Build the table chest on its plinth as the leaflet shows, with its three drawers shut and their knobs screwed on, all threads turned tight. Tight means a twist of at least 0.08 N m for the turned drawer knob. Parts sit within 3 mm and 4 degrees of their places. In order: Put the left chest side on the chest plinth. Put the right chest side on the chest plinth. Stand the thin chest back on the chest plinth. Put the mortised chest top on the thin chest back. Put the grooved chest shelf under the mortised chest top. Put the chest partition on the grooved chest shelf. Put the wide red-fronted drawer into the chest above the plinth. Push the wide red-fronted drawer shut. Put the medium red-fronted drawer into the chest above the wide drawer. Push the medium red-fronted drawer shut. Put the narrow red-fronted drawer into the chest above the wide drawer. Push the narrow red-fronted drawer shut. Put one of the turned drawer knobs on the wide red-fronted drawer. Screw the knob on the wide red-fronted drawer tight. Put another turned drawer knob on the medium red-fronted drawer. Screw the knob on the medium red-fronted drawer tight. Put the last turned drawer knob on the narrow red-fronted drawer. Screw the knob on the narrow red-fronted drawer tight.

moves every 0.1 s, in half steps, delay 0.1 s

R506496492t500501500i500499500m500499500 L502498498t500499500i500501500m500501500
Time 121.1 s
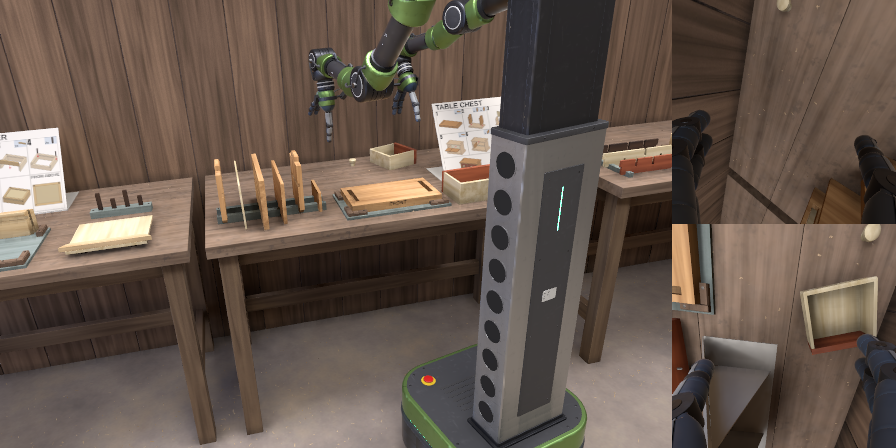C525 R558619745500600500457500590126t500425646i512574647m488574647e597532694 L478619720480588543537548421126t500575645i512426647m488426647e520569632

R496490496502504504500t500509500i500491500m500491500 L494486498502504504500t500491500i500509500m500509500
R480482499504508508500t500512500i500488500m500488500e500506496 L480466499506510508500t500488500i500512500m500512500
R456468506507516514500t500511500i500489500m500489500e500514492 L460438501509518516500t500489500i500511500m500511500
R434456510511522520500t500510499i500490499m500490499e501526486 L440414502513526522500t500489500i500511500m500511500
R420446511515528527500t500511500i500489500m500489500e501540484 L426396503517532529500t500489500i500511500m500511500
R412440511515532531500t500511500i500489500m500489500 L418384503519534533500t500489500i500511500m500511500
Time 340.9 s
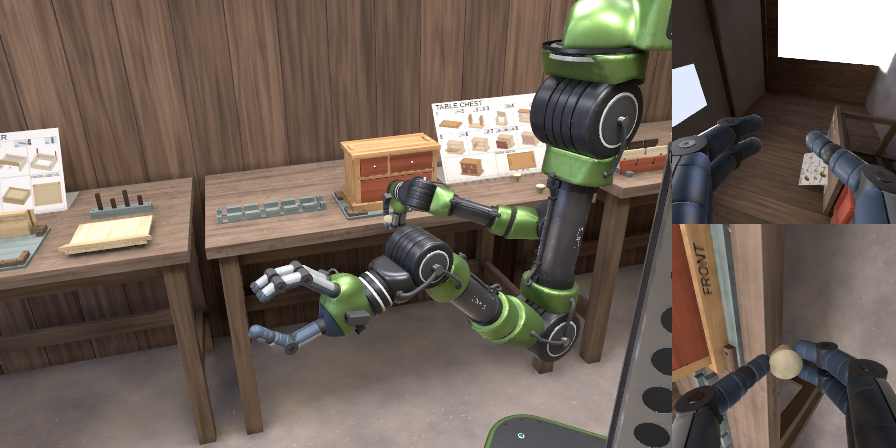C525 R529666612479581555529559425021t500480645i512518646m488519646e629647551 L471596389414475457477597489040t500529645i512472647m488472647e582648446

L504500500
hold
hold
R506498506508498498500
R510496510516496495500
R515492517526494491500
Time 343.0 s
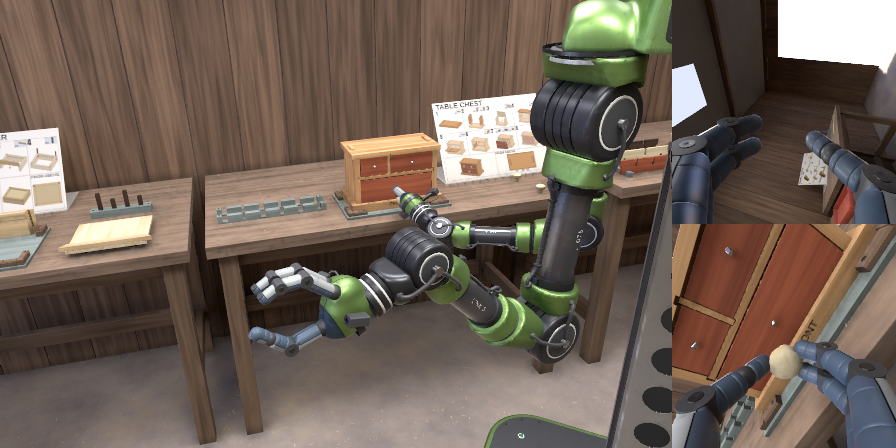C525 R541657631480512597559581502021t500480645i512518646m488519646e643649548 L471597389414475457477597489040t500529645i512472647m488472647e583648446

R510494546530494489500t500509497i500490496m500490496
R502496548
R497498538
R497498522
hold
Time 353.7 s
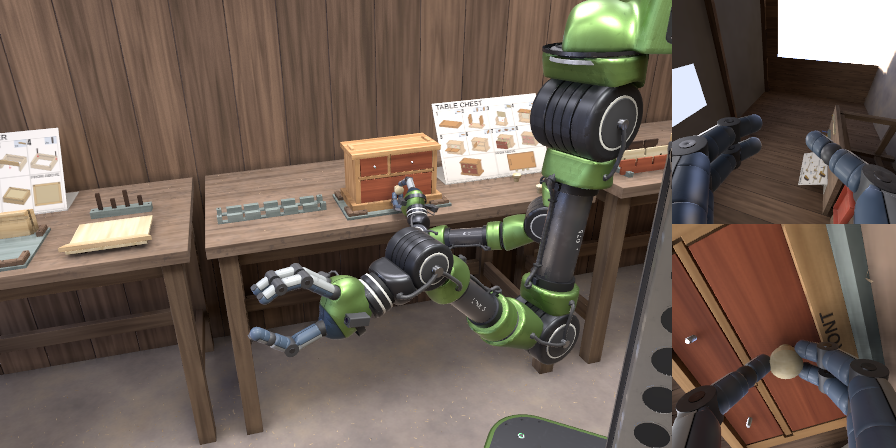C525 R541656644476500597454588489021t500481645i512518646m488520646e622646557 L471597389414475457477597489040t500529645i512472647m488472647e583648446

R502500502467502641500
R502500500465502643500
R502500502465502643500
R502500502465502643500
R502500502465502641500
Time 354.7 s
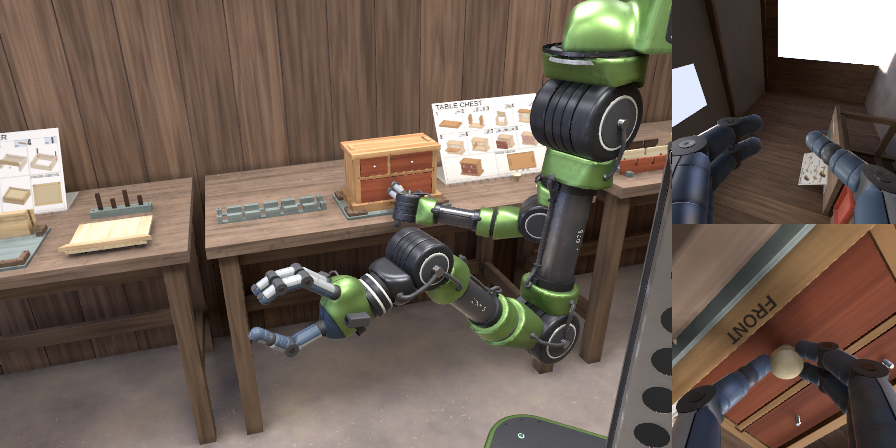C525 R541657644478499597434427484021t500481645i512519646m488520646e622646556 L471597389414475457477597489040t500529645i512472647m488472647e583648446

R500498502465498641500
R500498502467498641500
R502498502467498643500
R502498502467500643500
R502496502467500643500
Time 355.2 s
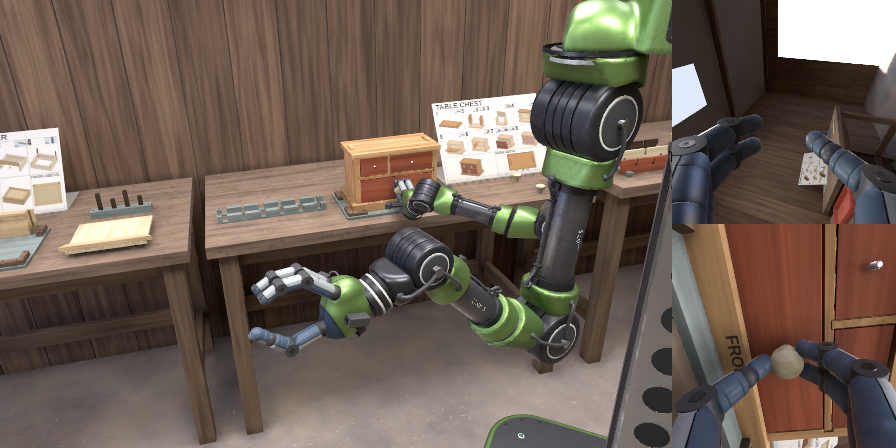C525 R540657644478499598519402504021t500481645i512519646m488520646e633648553 L471597389414475457477597489040t500529645i512472647m488472647e583648446

R502496502467498641500
R502496502469498639500
R504498502474498621500
R504498502479498597500t500508497i500493497m500494498
R504498500486498562500t500503499i500498499m500498499
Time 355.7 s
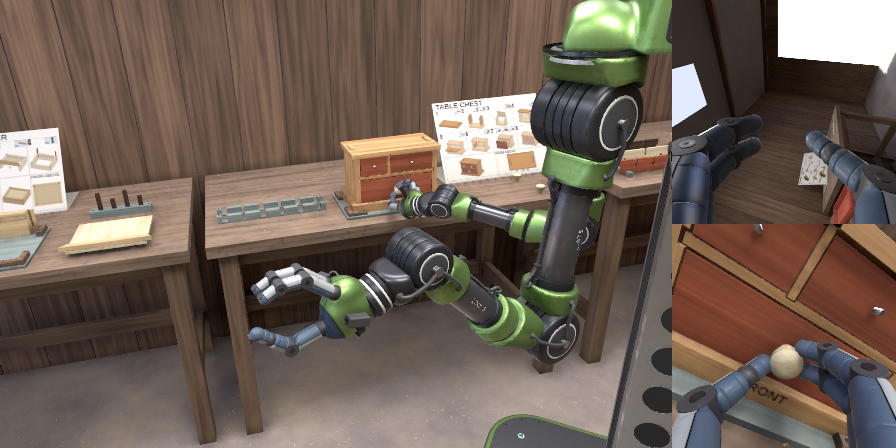C525 R540656644478500598586452519021t500481645i512519646m488520646e642649549 L471597389414475457477597489040t500529645i512472647m488472647e583648446

Rt500499500i500501500m500501500
R504500500500500510500t500498500i500502500m500502500
R504500500502500496500t500497500i500504500m500504500
R502500500507500476500t500496500i500505500m500505500
R502500500512500452500t500494500i500506500
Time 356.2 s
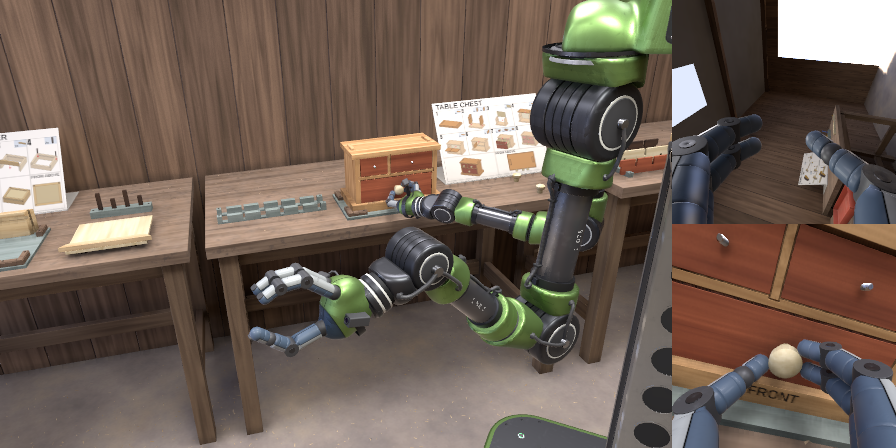C525 R540657644478500598590461520029t500477645i512522646m488523646e642649548 L471597389414475457477597489040t500529645i512472647m488472647e583648446

R502498500521500417500m500503500
R502500500526500389500t500497500
R502498500531500367500
R502500500531500359500
R504498500531502355500
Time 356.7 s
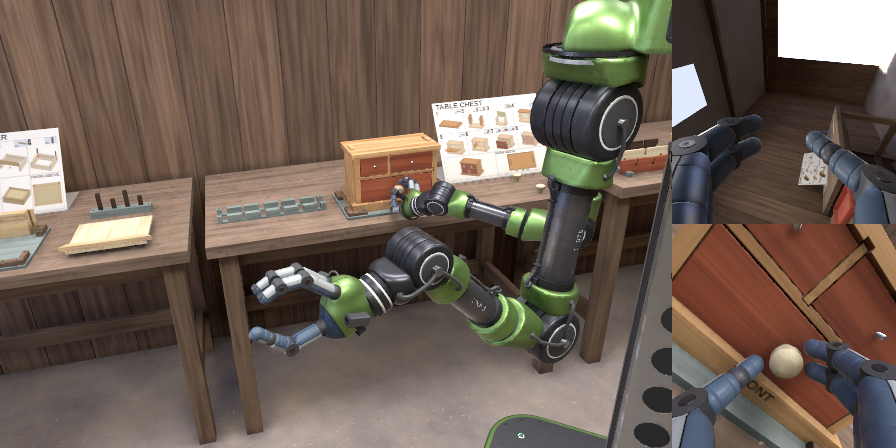C525 R540657644477498597544411509037t500473645i512527646m488526646e637648551 L471597389414475457477597489040t500529645i512472647m488472647e583648446

R506498500531502353500
R506498500533504353500
R506496500533504353500
R504496498533504353500
R504496500533504353500
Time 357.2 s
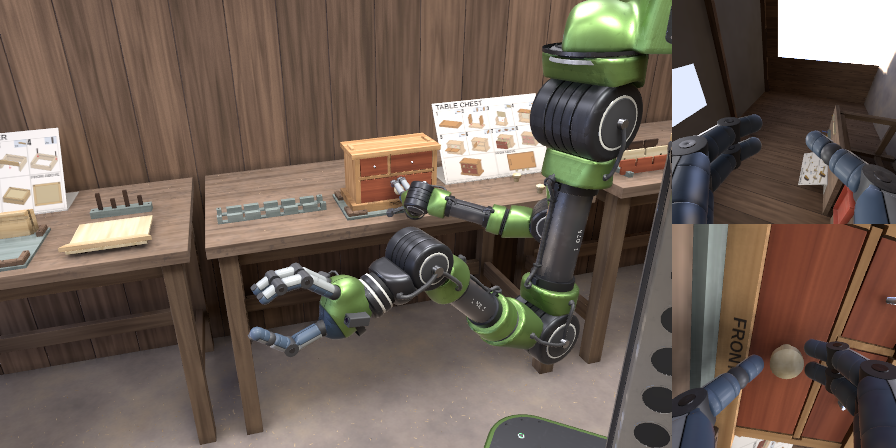C525 R541657644477499597451414488037t500473645i512527646m488526646e625647555 L471597389414475457477597489040t500529645i512472647m488472647e583648446

R504496500535504353500
R502496500535502353500
R502496498535502355500
R502498498535502355500
R502498498535502355500
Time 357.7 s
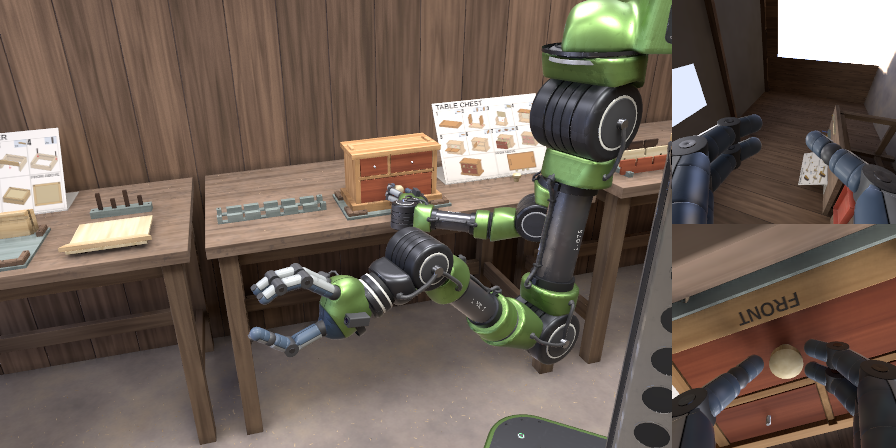C525 R541656644477500597403496477037t500473645i512527646m488526646e618645557 L471597389414475457477597489040t500529645i512472647m488472647e583648446

R502498498535502353500
R502498500535502353500
R502498500535502353500
R502498500535502353500
R502498498535500353500
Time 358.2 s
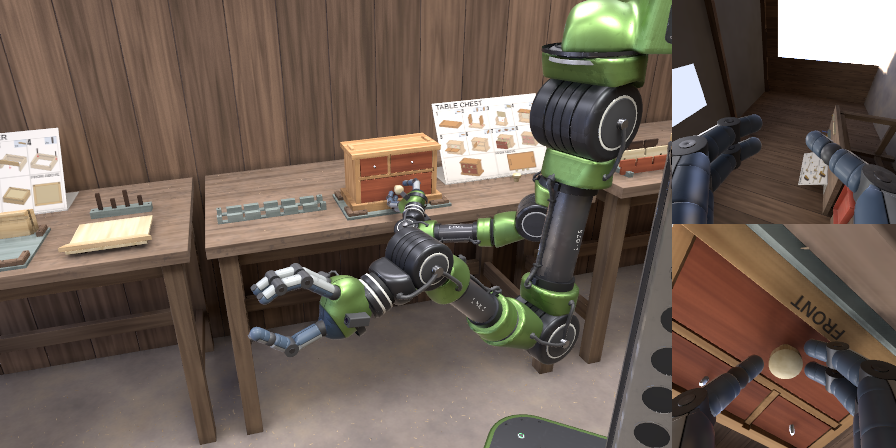C525 R541656644478501597443581486037t500473645i512527646m488526646e620645557 L471597389414475457477597489040t500529645i512472647m488472647e583648446

R502498498537500353500
R502498498537500353500
R502500498537500353500
R502500498535498357500t500503500i500497500m500497500
R502500500530498375500i500498500m500498500
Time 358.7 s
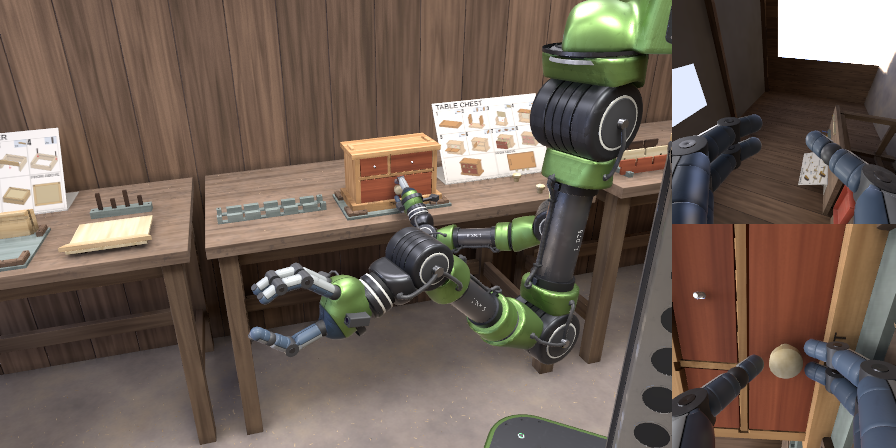C525 R540656644478500598536593508036t500473645i512526646m488526646e633648553 L471597389414475457477597489040t500529645i512472647m488472647e583648446

R502500500524498399500i500498500m500497500
R504500500516498433500t500505500i500496500m500496500
R502498500509498460500m500496500
Rt500505500i500496500m500496500
R502498498t500499500i500496500m500496500
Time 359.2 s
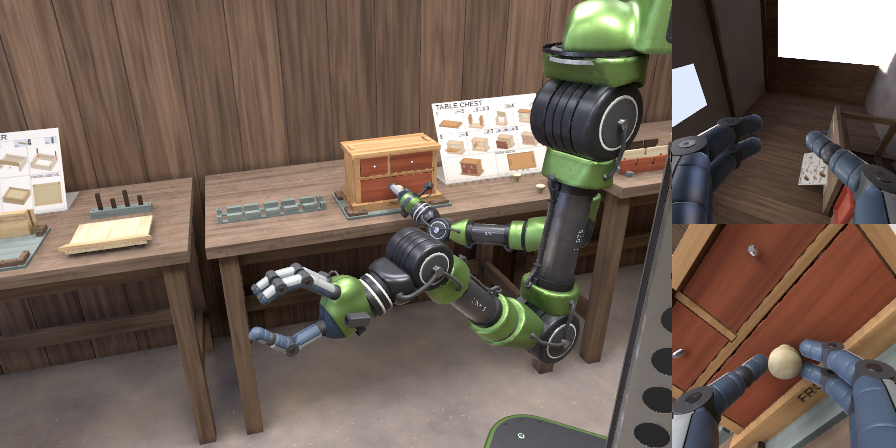C525 R540656644478499597574565517026t500478645i512522646m488521646e639649551 L471597389414475457477597489040t500529645i512472647m488472647e583648446

R502500498500500498500t500499500i500496500m500496500
Ri500496500m500501500
R502498500i500496500
Rt500502500i500499500m500498500
Rt500507498i500496499m500494499
hold
R502498500498500508500
R502498500495500520500t500506498i500495498m500494498
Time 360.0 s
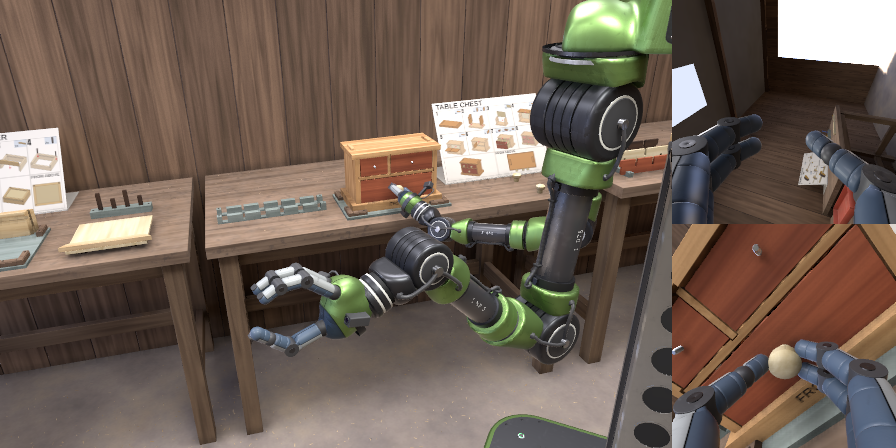C525 R540656644478500597574564517023t500479645i512518647m488519647e639649550 L471597389414475457477597489040t500529645i512472647m488472647e583648446

R502498500488500546500t500507498i500494498
R502498500481500579500
R502498500476500607500t500508498i500494498m500493498
R502498500471500627500m500492498
R504498500469500635500t500509497i500493497m500491497
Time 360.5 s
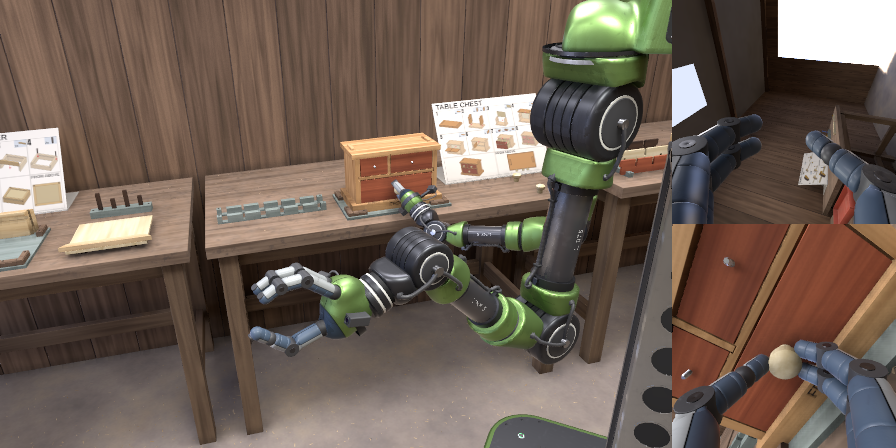C525 R540656644477500597542590510022t500480645i512518646m488519647e633648553 L471597389414475457477597489040t500529645i512472647m488472647e583648446

R504498500469502639500t500510496i500492497m500490497
R504498500467502641500t500511496i500491497
R504500500467502641500
R504500500467502641500t500510497
R504500500467502641500
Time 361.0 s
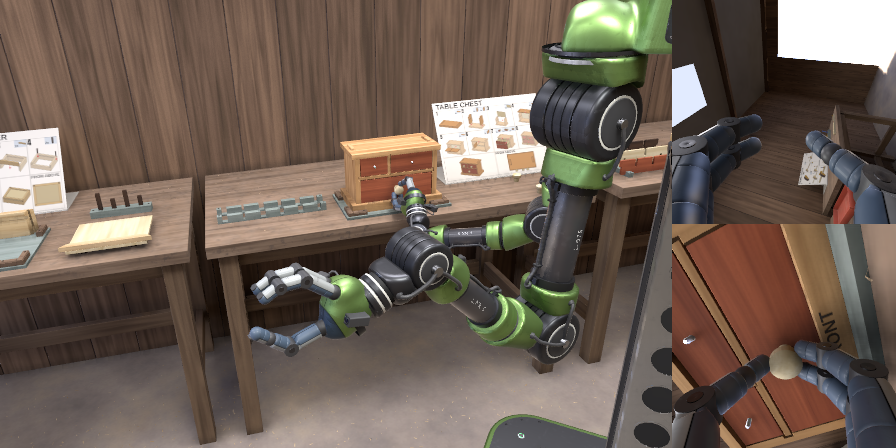C525 R541656644476500597454588489021t500480645i512518646m488519647e621646557 L471597389414475457477597489040t500529645i512472647m488472647e583648446

R504500500467502641500
R504500500465502641500
R504500500465502641500
R504500500465502639500
R502500500465502639500
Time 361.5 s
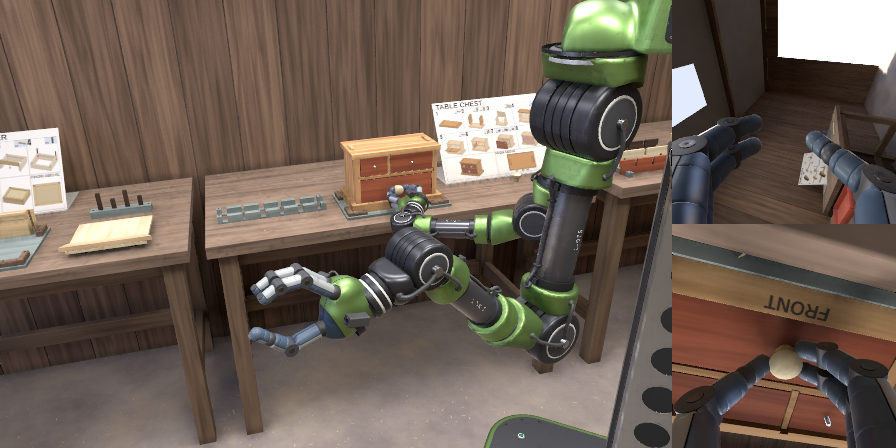C525 R541656644477500597404512477021t500480645i512518646m488519647e617645557 L471597389414475457477597489040t500529645i512472647m488472647e583648446

R502500500467502639500
R502500500467502641500
R502500500467500641500
R502500500465500641500
R502500500465500641500
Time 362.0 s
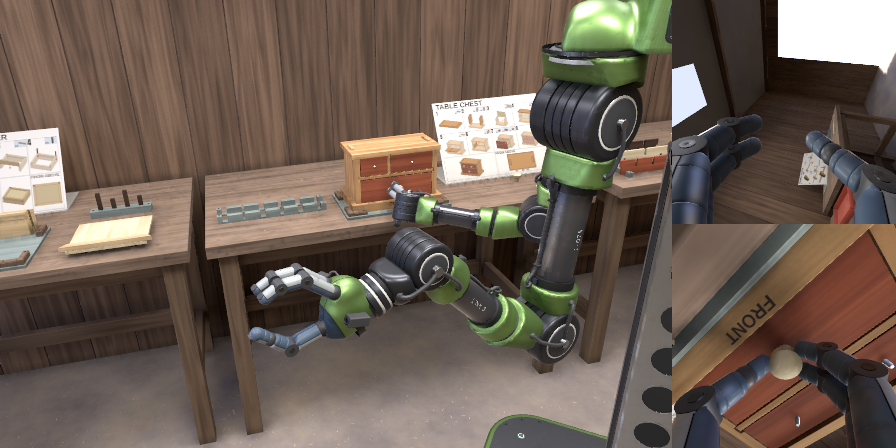C525 R541657644478499597434427484021t500480645i512518646m488519647e623646556 L471597389414475457477597489040t500529645i512472647m488472647e583648446

R500500500465500641500
R500500502467500641500
R500500500467498641500
R502500500467498641500
R502498502467498641500
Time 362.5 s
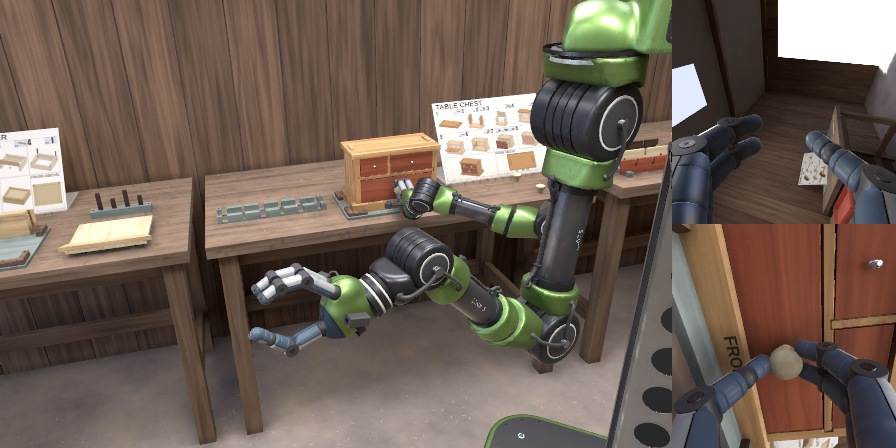C525 R540657644478500598520402504021t500480645i512518646m488519647e634648552 L471597389414475457477597489040t500529645i512472647m488472647e583648446

R502498502467498641500m500489496
R502498502471498629500
R502498500476498609500
R502500500483498579500t500505499i500496499m500495499
R502500498t500501500i500501500m500500501
